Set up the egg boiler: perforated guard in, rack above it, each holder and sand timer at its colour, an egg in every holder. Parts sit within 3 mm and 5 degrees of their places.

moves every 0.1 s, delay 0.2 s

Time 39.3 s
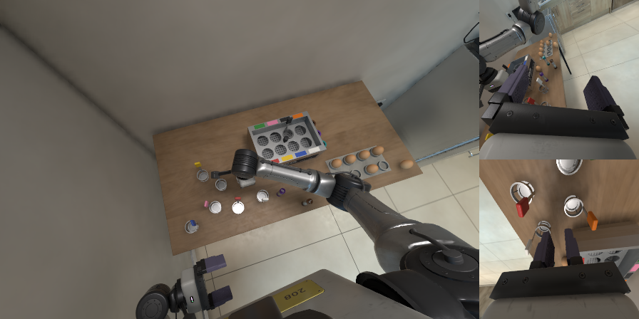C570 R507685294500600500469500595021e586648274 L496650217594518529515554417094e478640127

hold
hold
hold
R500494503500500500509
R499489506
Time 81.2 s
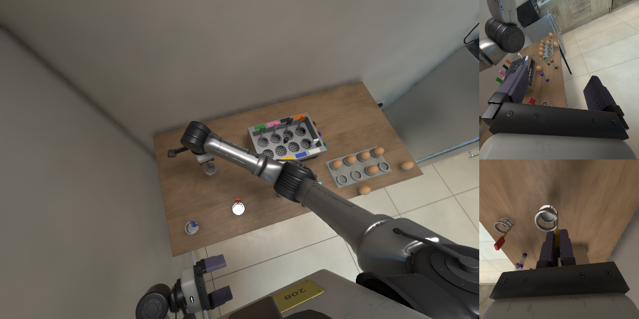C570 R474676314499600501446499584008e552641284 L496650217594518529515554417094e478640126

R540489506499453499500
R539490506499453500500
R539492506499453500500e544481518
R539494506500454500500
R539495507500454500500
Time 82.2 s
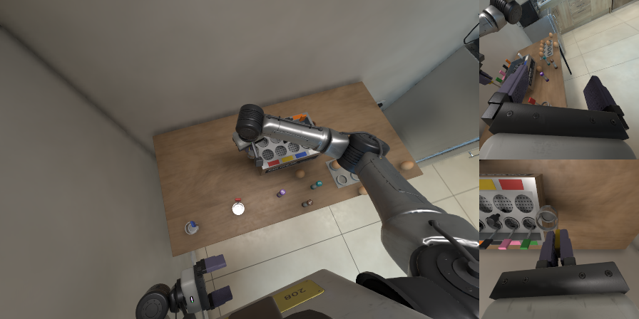C570 R515667320500600500421500439008e596624298 L496650217594518529515554417094e478640126

R538499506500454500500
R539501506500454499500
R542504507500455499500
R546508507500459500500
R545515506500470500500
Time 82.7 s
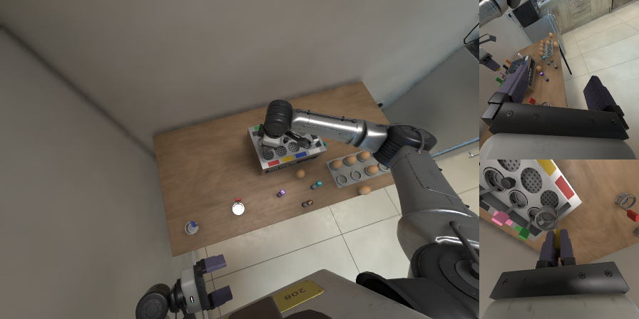C570 R535666323500600500492500400008e614612297 L496650217594518529515554417094e478640126

R538521505500482500500
R523524503500492500500
R511522502
R503513501
hold
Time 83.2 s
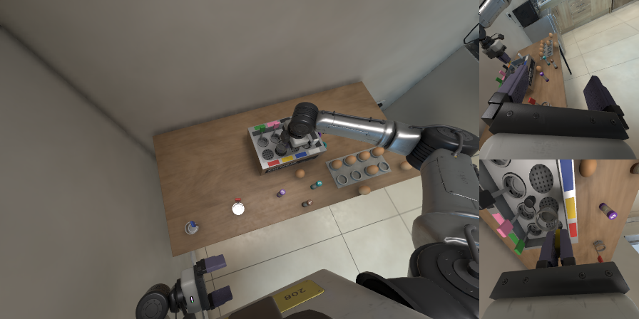C570 R553676326500600500530500404008e624609291 L496650217594518529515554417094e478640126

R500500500
hold
R500501500
R499508500
R499516500500500499500
R499521499
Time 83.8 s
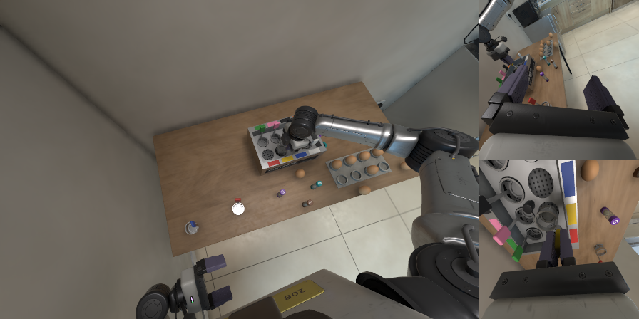C570 R554678326500600500529500404008e624610291 L496650217594518529515554417094e478640126

R500520500
R500516500
R500512500
R500509500e497501502
R500508500500500500513
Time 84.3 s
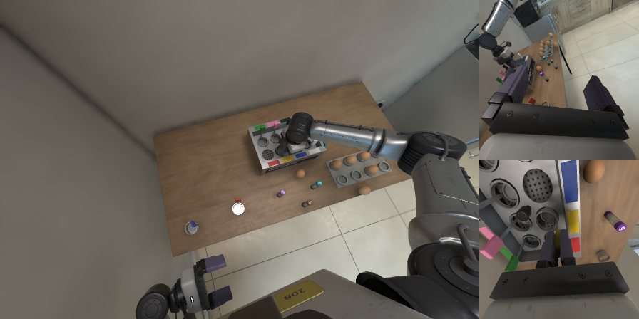C570 R553688326501600500529500404008e621614291 L496650217594518529515554417094e478640126

hold
hold
hold
hold
hold
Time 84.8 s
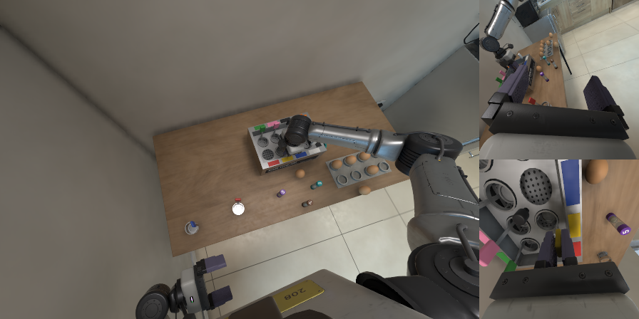C570 R553690326501600500529500404020e621614291 L496650217594518529515554417094e478640126

hold
hold
hold
hold
R500489500500500500509
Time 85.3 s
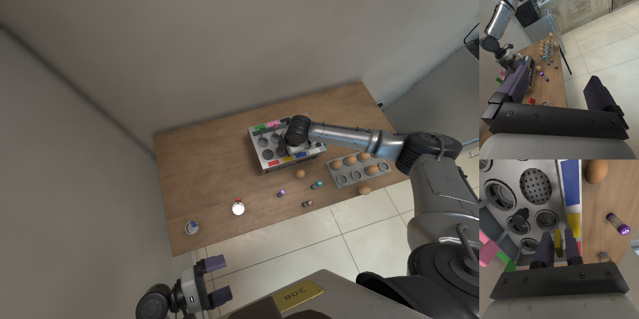C570 R553690326501600500529500404021e621614291 L496650217594518529515554417094e478640126

R500478500
R497473498
R492476493
R480482485500497500500
R469488477500493500500
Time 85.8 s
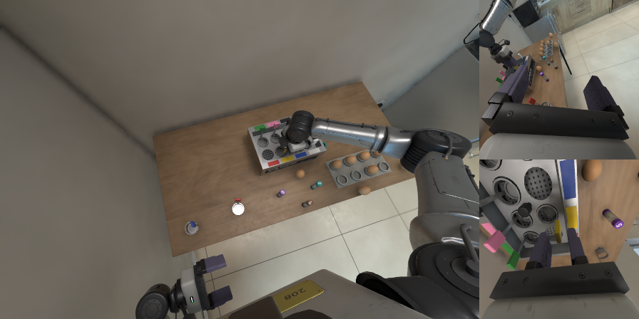C570 R552681325501600500529500404030e623611292 L496650217594518529515554417094e478640126

R461494470500487500500
R457497467500482500500
R455501466500476500500
R455503465500472500500
R455505465499470500500
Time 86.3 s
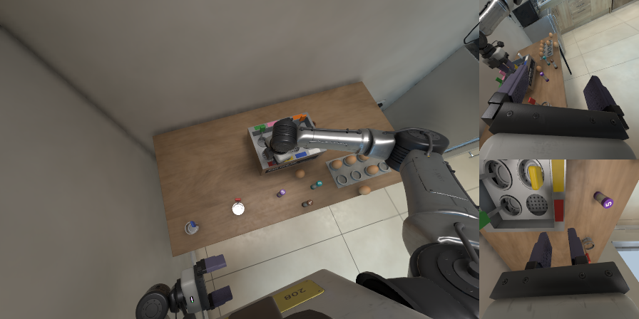C570 R533677310501600501553500415030e612617295 L496650217594518529515554417094e478640126

R456505465499470500500
R456506466500471500500
R456507466500471500500
R455508465500470500500
R455508466500470500500
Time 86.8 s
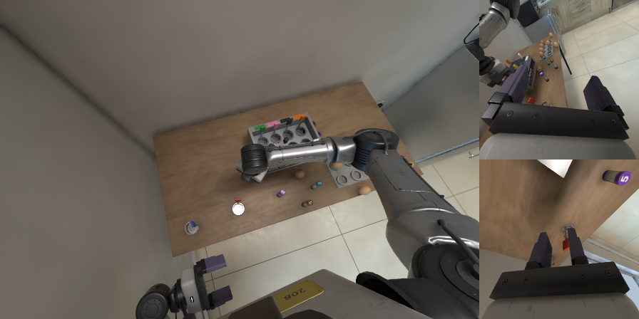C570 R510680292501600501589500454030e590625299 L496650217594518529515554417094e478640126

R456507466499471500500
R457507466499471501500
R456508466500471501500
R456508466500471500500
R455507465500472500500
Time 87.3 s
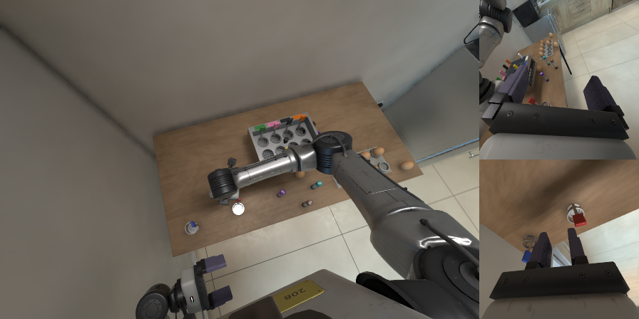C570 R487684274500600500600500506030e564629298 L496650217594518529515554417094e478640126

R456507465500474500500
R458507467500480500500
R461506470499486501500
R468505475499492501500
R476504481500496500500
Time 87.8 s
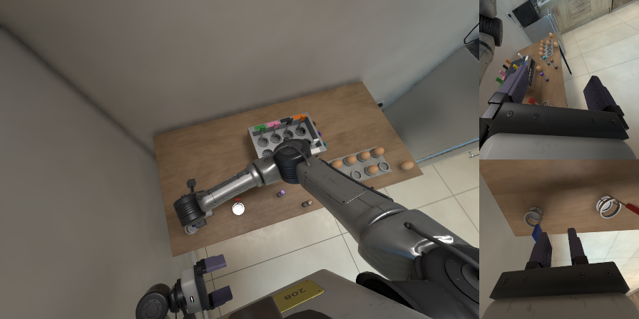C570 R465688256500600500589500545030e538630290 L496650217594518529515554417094e478640126

R487502490
hold
hold
hold
R500508499
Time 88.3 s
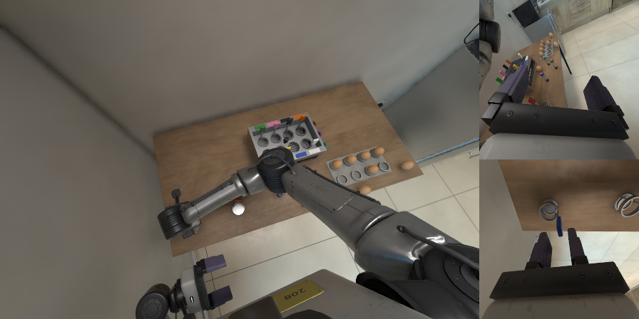C570 R458689252500600500588500548030e531630286 L496650217594518529515554417094e478640126

R500517499
R501523499
R501523500
R500520500
R500515500
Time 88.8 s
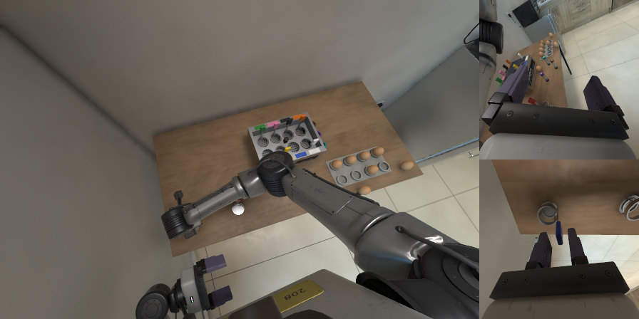C570 R458697251500600500588500548030e531633283 L496650217594518529515554417094e478640126

R500508500
hold
R500500500
R500500500500500500470
hold
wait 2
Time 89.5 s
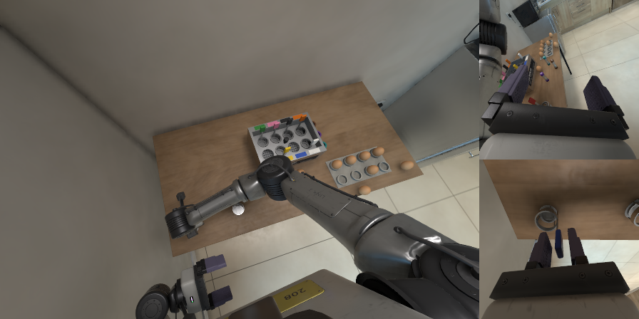C570 R458702251500600500588500548030e531634282 L496650217594518529515554417094e478640126

hold
hold
hold
hold
hold
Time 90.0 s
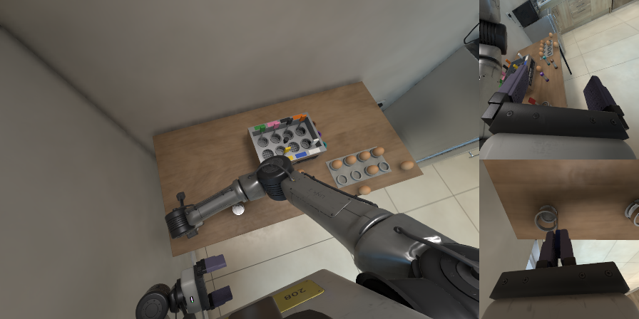C570 R458702251500600500588500548008e531634282 L496650217594518529515554417094e478640126

hold
R500490501
R502479502
R507468506
R514462510500501500500
R522459515500503500500
R529461521500505500500
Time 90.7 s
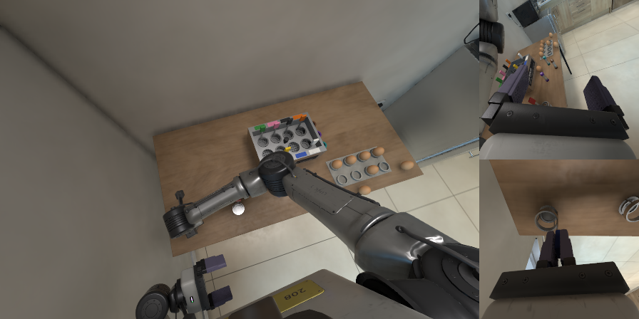C570 R460692253500600500588500548008e534630288 L496650217594518529515554417094e478640126

R535466525500509499500
R539470528500513499500
R541474529500518499500
R542477530500522500500
R543480531499524500500
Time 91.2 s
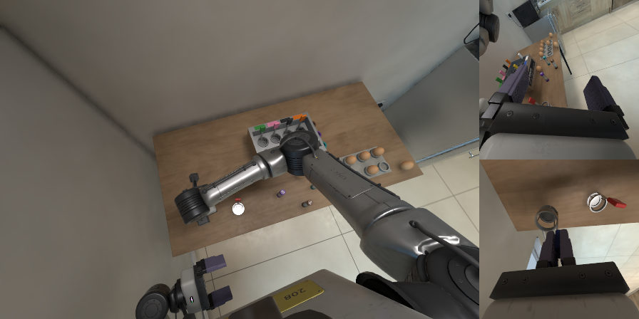C570 R477673264500600500594500534008e553624300 L496650217594518529515554417094e478640126

R544482531500525500500
R544484532500525500500
R544486531500525499500
R545486532500526499500
R544487532500526500500
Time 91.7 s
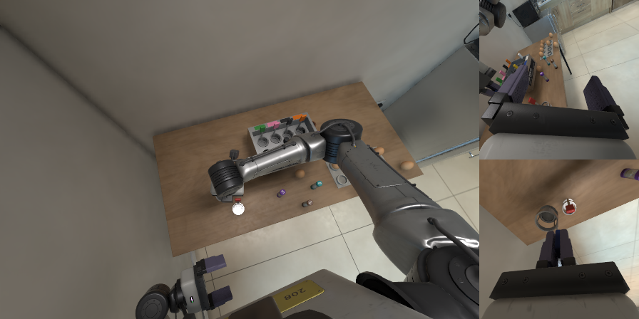C570 R499664281499600500600501491008e580619305 L496650217594518529515554417094e478640126

R545487532500526500500
R545487532500525500500
R545486532500525500500
R544487532500526500500
R544489532500526500500
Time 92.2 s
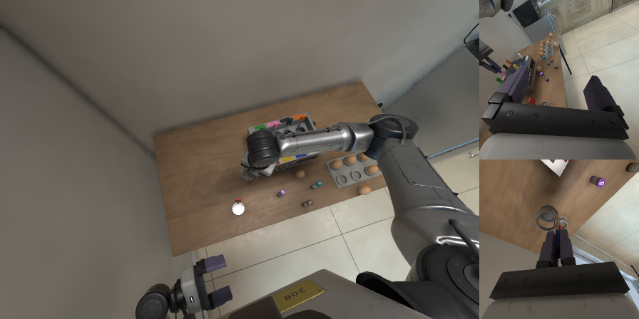C570 R522656297500600500585500447008e607611302 L496650217594518529515554417094e478640126

R545490532500525500500
R546492532500525499500
R546494533500525499500
R545499533500522500500
R545503532500518500500
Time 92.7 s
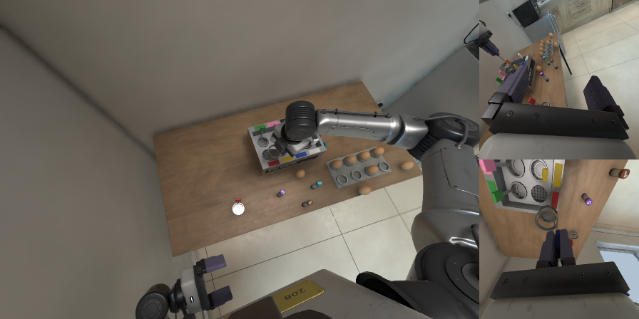C570 R546651314500600500552500415008e627600294 L496650217594518529515554417094e478640126

R541511529501512500500
R534518525501507500500e512491491
R523527517
R515534510
R507541504
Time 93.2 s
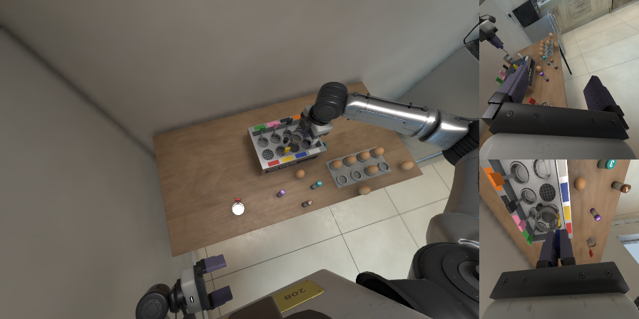C570 R566656329500600500530500405008e636594288 L496650217594518529515554417094e478640126

R502543501
R499536500
R499526500
R500513500
hold
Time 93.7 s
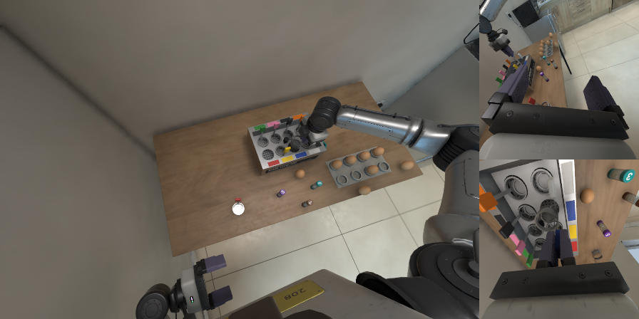C570 R569676331500600500530500405008e632602288 L496650217594518529515554417094e478640126

R500500500
hold
R500501500
R500508500
R500516500499500499500
R499521499
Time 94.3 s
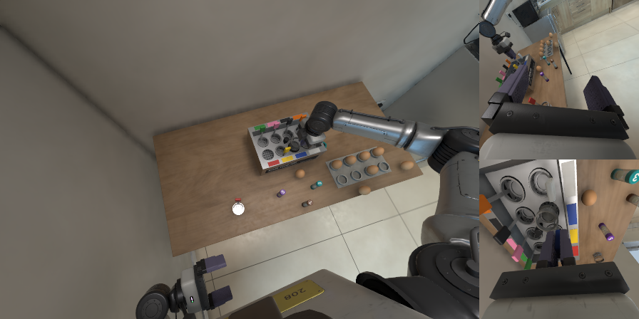C570 R569679331500600500530501405008e632603288 L496650217594518529515554417094e478640126

R499520499500500500500
R500516500
R500511500
R500509500
R501508500500500500513
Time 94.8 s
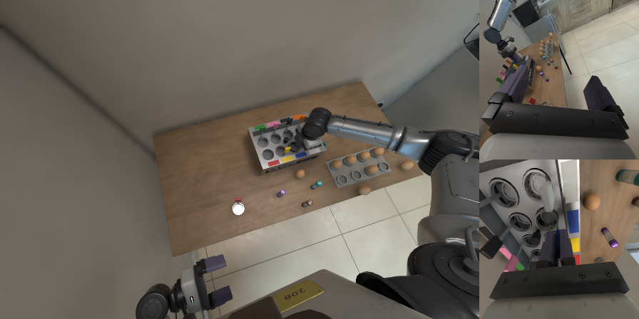C570 R569688331500600500530500405008e629608288 L496650217594518529515554417094e478640126

R501505500
hold
hold
hold
hold
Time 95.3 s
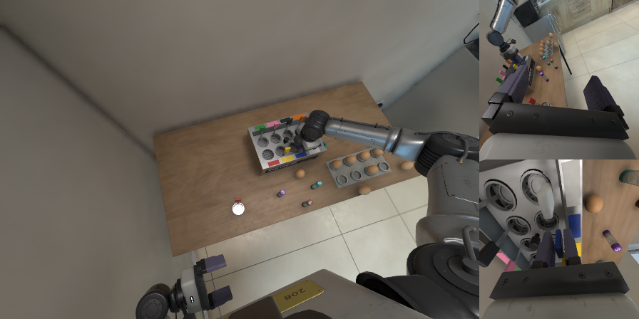C570 R569691331500600500530500405021e628609288 L496650217594518529515554417094e478640126

hold
hold
hold
R500488500500500500509
R499477500
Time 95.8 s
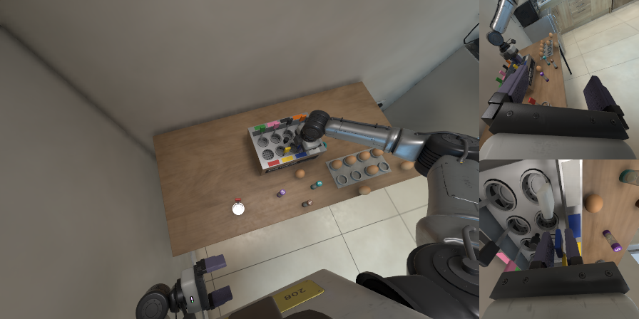C570 R569691331500600500530500405021e628609288 L496650217594518529515554417094e478640126

R497472498
R491476493
R480482484500501500500
R469489475500502500500
R461496468500504500500e487511506
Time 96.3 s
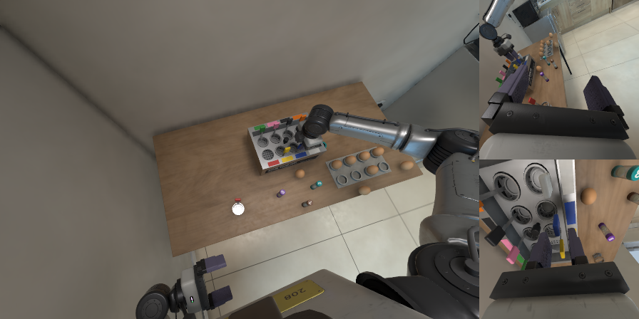C570 R565679328500600500530500404030e631605288 L496650217594518529515554417094e478640126

R457501464500505500500
R456505464500506500500
R456507464500506500500
R456509464499506500500
R456510464499506500500
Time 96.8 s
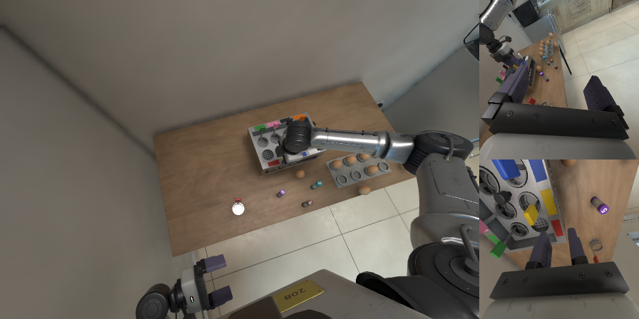C570 R544679310501600501521500402030e621614291 L496650217594518529515554417094e478640126

R457511464500506501500
R457511463500506501500
R457510464500506500500
R456510465500506500500
R458510466500505500500
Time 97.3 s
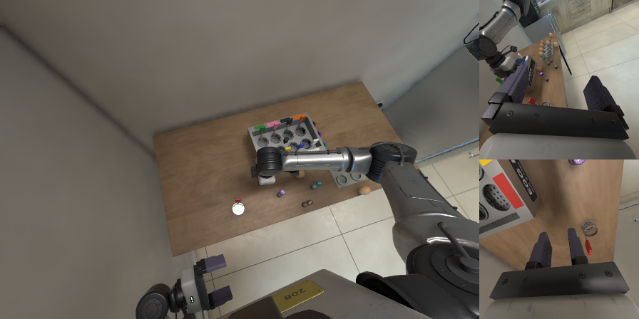C570 R521685291500600500510500400030e602630290 L496650217594518529515554417094e478640126

R462510468500504500500e461521492
R469508473e468515493
R476505481e476511494
R487503490e487506496
Re496502499
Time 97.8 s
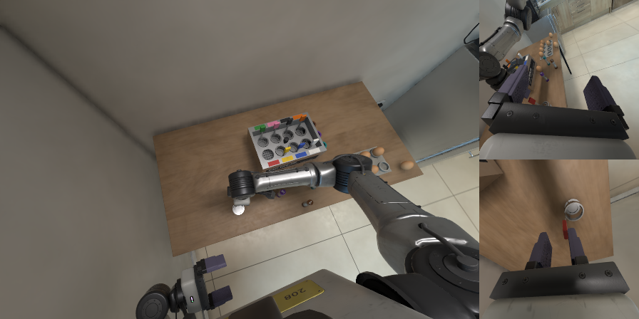C570 R503689276500600500504500400030e584640286 L496650217594518529515554417094e478640126

hold
hold
R500508500
R500517500
R501523499
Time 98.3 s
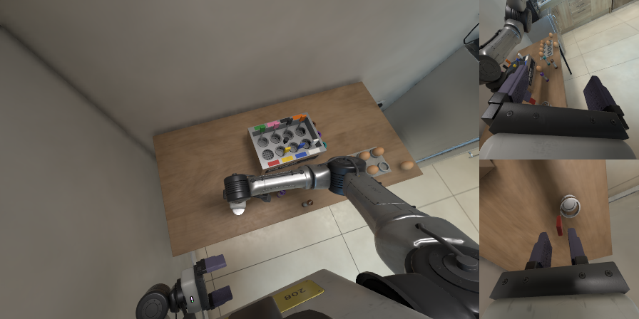C570 R502690275500600500504500400030e583640285 L496650217594518529515554417094e478640126

R501523499
R500520499
R500515500
R500508501
hold
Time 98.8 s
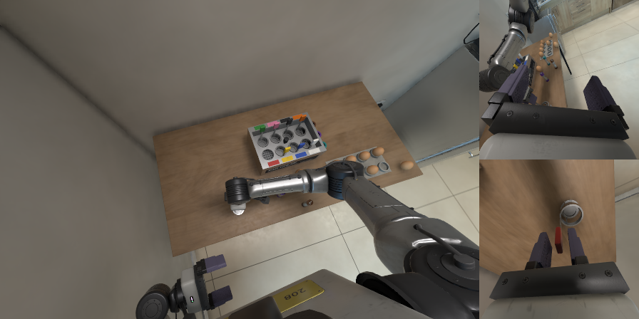C570 R502701275500600500504500400030e583643282 L496650217594518529515554417094e478640126

R500500500
R500500500500501500470
hold
R500500500500500500500
hold
hold
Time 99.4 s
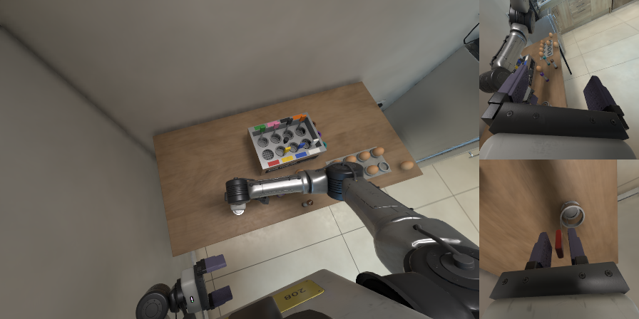C570 R502702275500600500503500400023e583643282 L496650217594518529515554417094e478640126

hold
hold
hold
R501491501
R503481504500501500500
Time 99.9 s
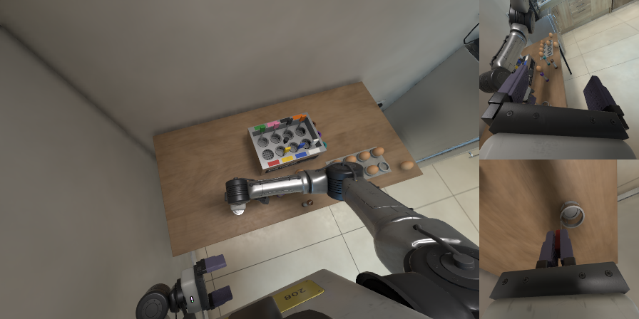C570 R502702275500600500504500400008e583643282 L496650217594518529515554417094e478640126

R509471512500507500500
R514467519500514500500
R517467522500526500500
R518472522500536500500
R517477521500542500500
